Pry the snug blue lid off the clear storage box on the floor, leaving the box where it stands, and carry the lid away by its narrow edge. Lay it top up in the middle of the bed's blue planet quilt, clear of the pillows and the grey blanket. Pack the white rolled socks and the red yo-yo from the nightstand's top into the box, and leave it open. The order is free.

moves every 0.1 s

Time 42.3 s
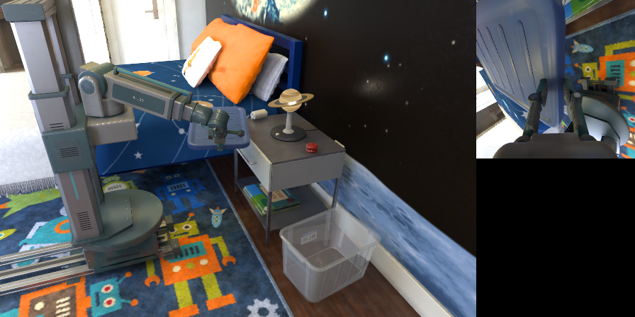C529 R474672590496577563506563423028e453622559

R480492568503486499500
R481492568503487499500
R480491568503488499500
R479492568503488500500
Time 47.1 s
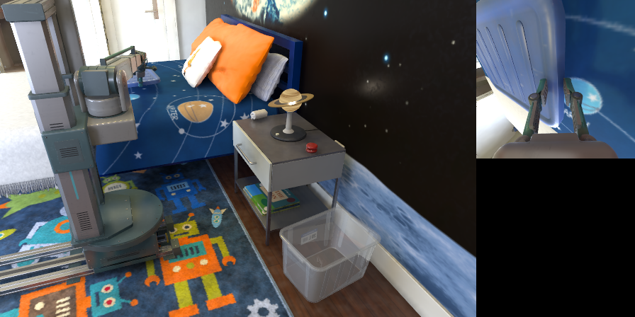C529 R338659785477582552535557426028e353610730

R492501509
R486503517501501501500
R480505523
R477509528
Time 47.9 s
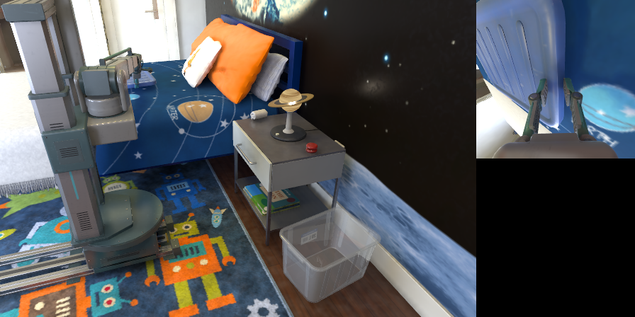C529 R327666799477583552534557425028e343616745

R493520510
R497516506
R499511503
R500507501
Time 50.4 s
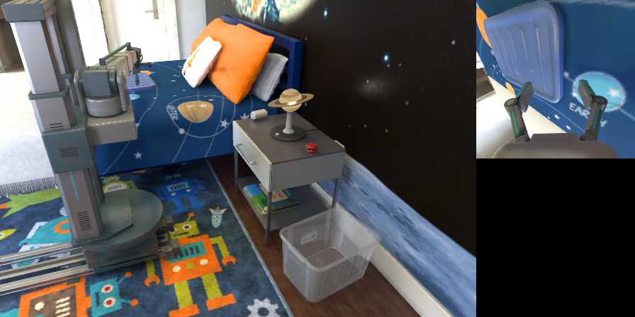C529 R330654792477582552534557425079e345606737

hold
hold
B504500500
B516500500
B530500500
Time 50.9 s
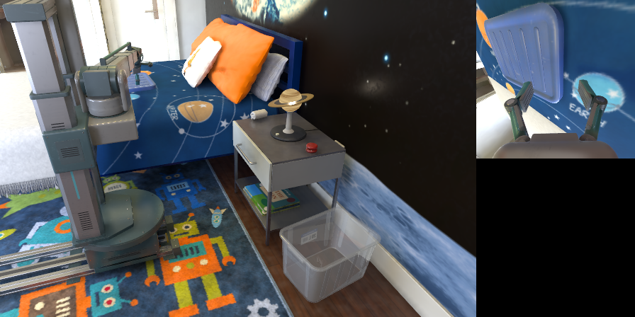C529 R332654792477582552534557425079e348606738

B537500500
B530500500
hold
hold
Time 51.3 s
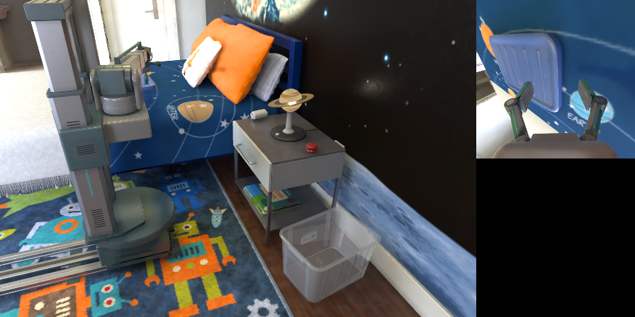C529 R344655796477582552534557425079e359606742

hold
hold
hold
hold
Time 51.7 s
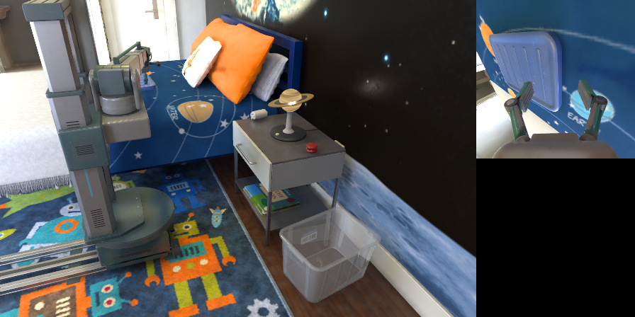C529 R343654796477582552534557425079e358606741

R509501495501500499500
R519501489502501498503
R537502478503501495500
R551503470504502493504
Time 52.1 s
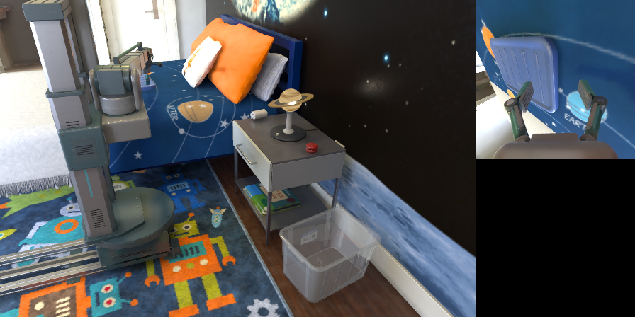C529 R348655793479582554534557426082e362606737

R563504463504502491500
R569505460504502490500
R572505458504502489500
R573505458503502489504
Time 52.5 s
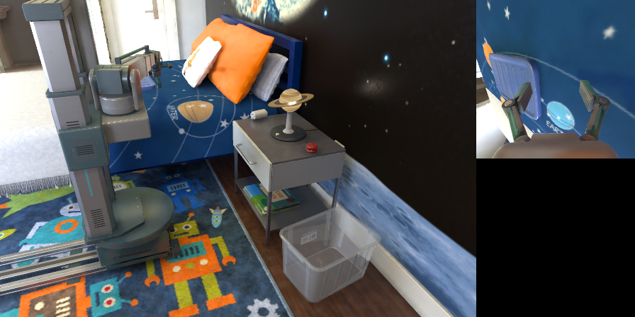C529 R370656779489581558539557428083e376608722

R573505458503503489500
R573505458502503489500
R573505457501503488500
R573505457500503488503
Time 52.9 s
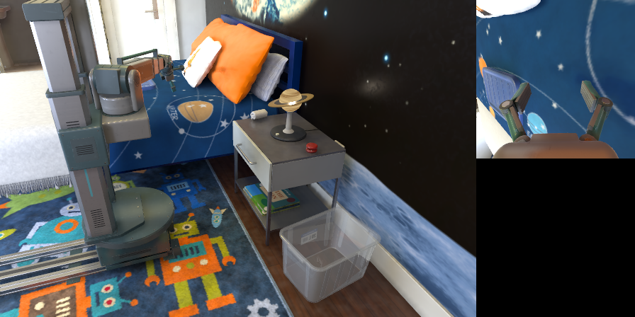C529 R395658765501580560544554428088e391610706

R573505457499503488500
R573504457499503488500
R573504457498503488500
R572503458497503488504
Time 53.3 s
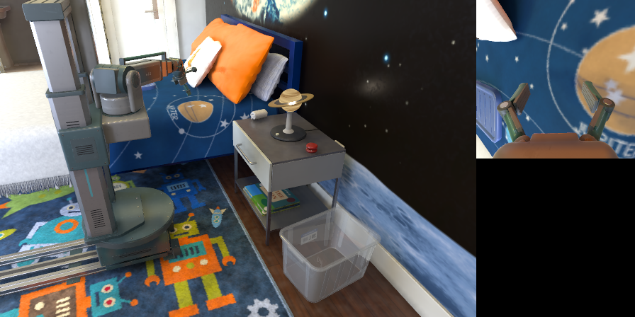C529 R420659750514579559549547426090e405611692

R572503458496503488500
R572503458496503488500
R573502457495503489500
R573502457494503489500
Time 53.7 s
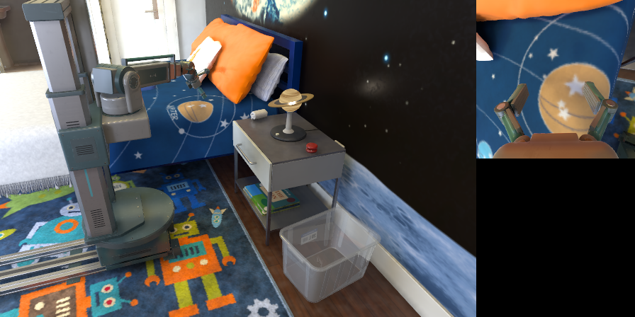C529 R444661735526579555552536423094e419612681

R573501457494503489500
R573501458493503490500
R574501459492504490500
R575501460492504491500
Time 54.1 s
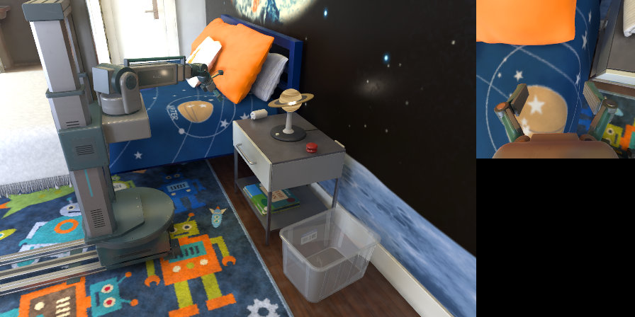C529 R469661720537580548553524419094e434612672

R576501462491504491500
R577502465491503492500
R578504470490503493500
R577507475490503493500
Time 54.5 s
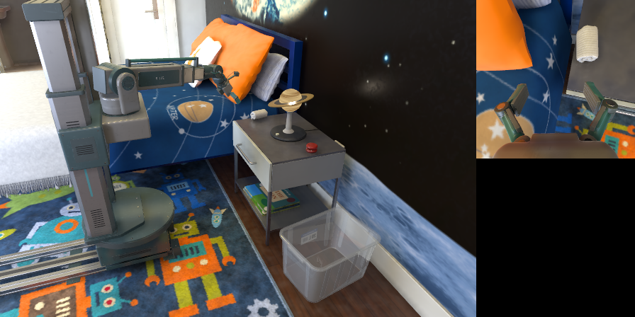C529 R494662707545580538552511415094e451612667

R571512483491503495500
R560517490493503496500
R543519498
R526517502
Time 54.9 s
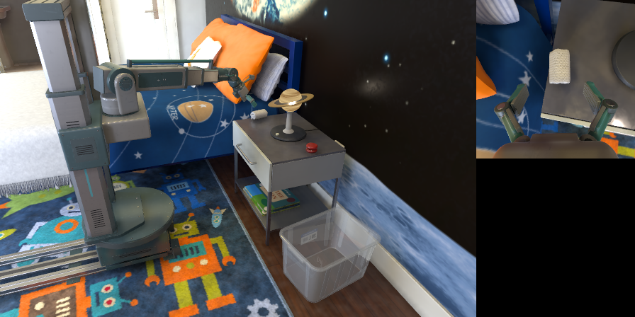C529 R516666702550581530550501413094e469616669

R512511503499501499500
hold
hold
R500500501
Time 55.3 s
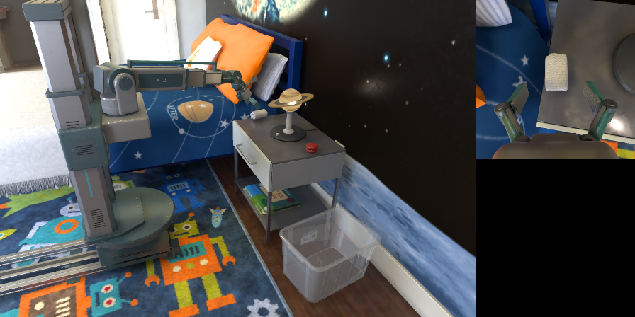C529 R519669703551581529549500413094e471619670

hold
hold
R503505502
R506511503
R512519506500499500500
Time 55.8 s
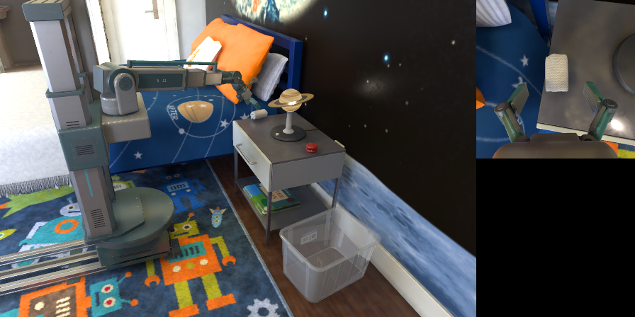C529 R519671704551581529549500413094e472620671

R515525508
R517528510
R517527510
R515524509
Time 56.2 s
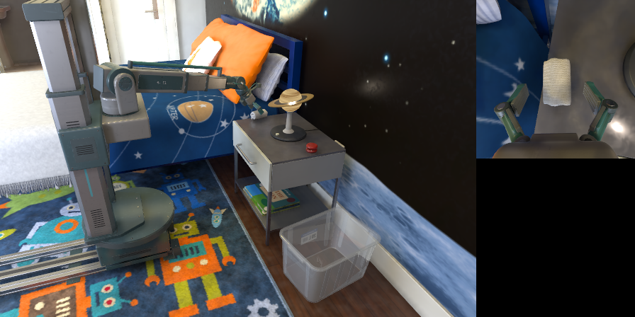C529 R525679707551581529550500413094e477628674

R512519507
R509514505
R506509503
hold
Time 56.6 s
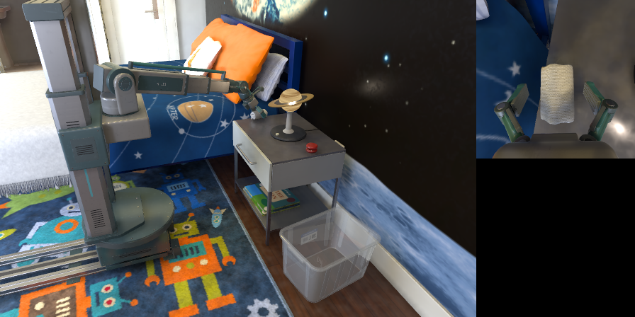C529 R528685709551581529550500413094e481633676

R501502501
hold
R500500500500500500460
R500500500500500500460
R500500500500500500460
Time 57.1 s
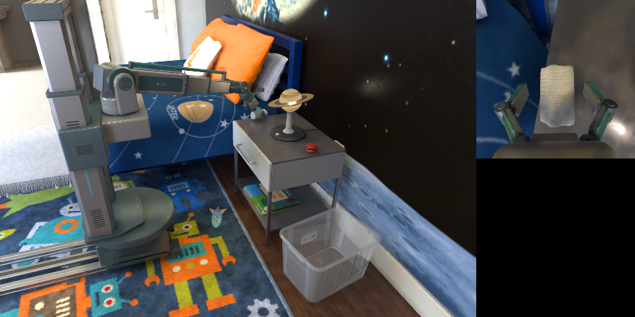C529 R529685709551581529550500413094e481633676

hold
R500500500500500500460
R500500500500500500464
hold
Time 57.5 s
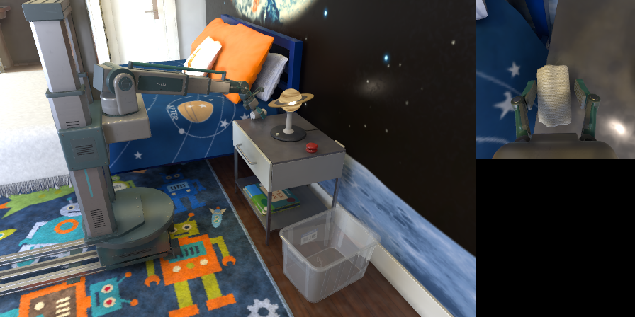C529 R529685709551581529550500413065e481633676

hold
hold
hold
hold
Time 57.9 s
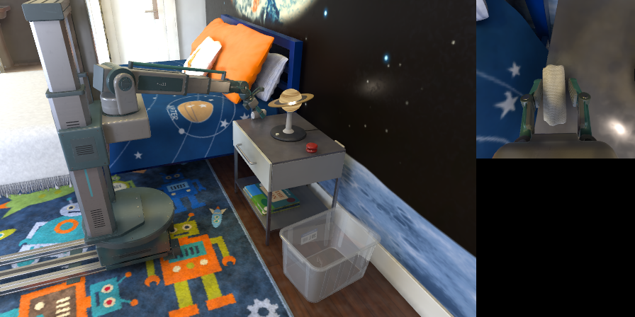C529 R528685709551581530550500413045e481633676

hold
hold
R500499500
R500495499500500500495
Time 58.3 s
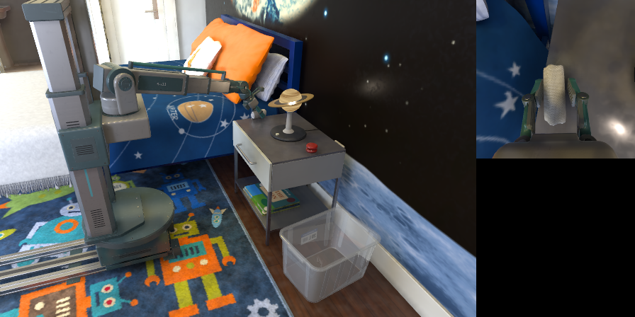C529 R528685709551581529550500413043e481633676

R497485496
R494475490
R489469477499501501500
R486468462499502501500
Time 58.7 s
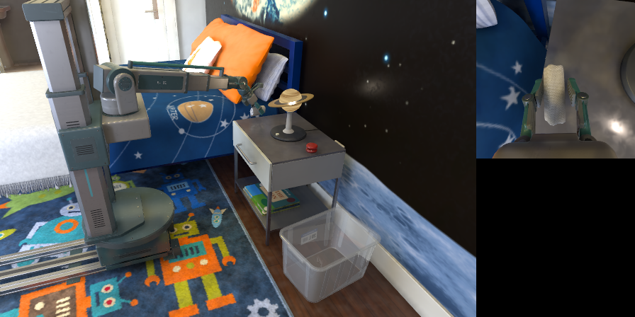C529 R526677704551581529550500413043e479627673

R484474445499502501500
R483479433499502501500
R484486425499503502500
R486491422499503502500
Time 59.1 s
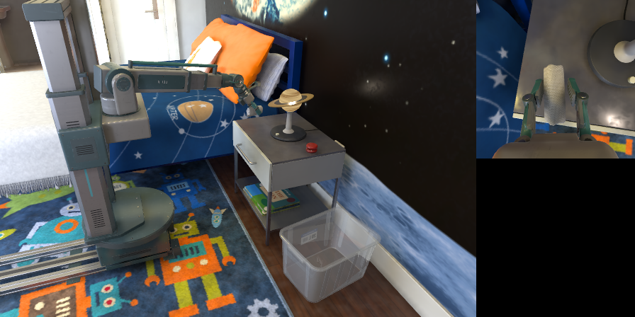C529 R520670682550582527547500412043e472619655

R490495421499504502500
R494497420498504502500
R500499420498504502500
R506500420498503502500
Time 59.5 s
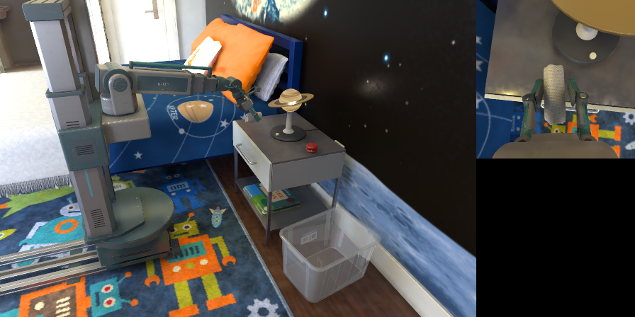C529 R518669655549584524543500410043e468616633

R513500422499503502500
R520499423498504502500
R527498426498504502500
R534498428498504502500
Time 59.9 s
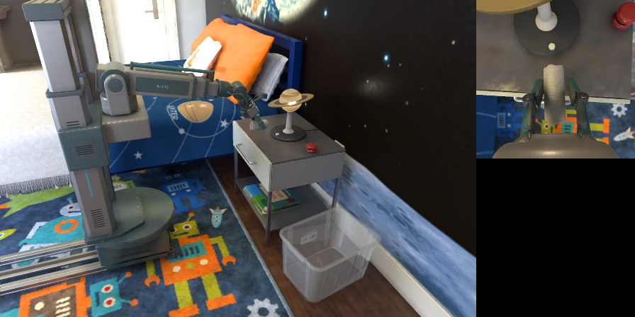C529 R525668628548585521540500408043e473615612

R541497431498504502500
R546497434
R551497438499504502500
R554499440499504502500
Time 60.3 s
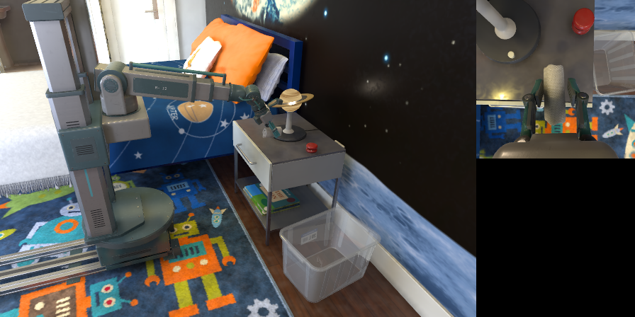C529 R540667606547587518536500407043e487614595

R557502443499504502500
R558505444499504502500
R559510447499504502500
R560515449499504502500
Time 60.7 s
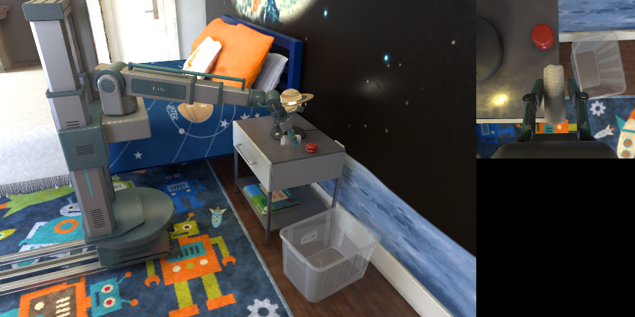C529 R560670587545588516532500405043e507615580

R559523452498503502500
R558529454498503502500
R555537457499504502500
R553543460499504502500
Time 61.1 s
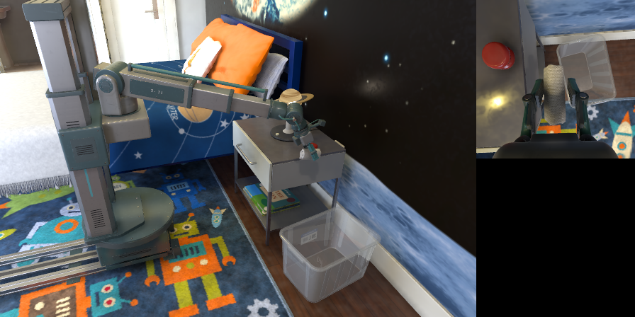C529 R579680571543589513529500404043e527623568

R550549463499504502500
R547554465499504502500
R545558468499504502500
R543560470500504502500
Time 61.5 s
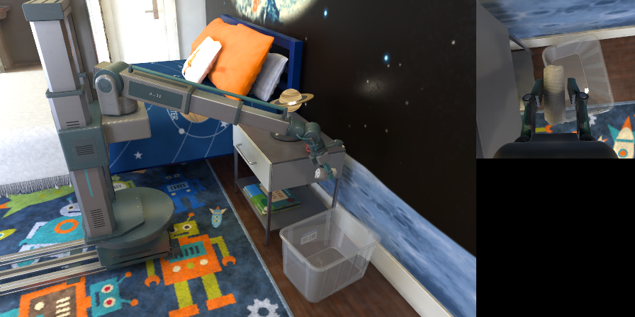C529 R595698559541590510524500403043e545638558

R541562471500503502500
R540563472500503502500
R541563472499503502500
R541562472499504502500
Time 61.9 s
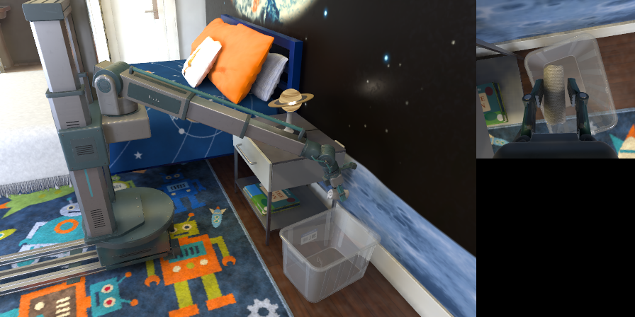C529 R609720549540591508521500402043e561658550

R540559473499504502500
R538555475499503502500
R531543480500502502500
R523531486500502502500
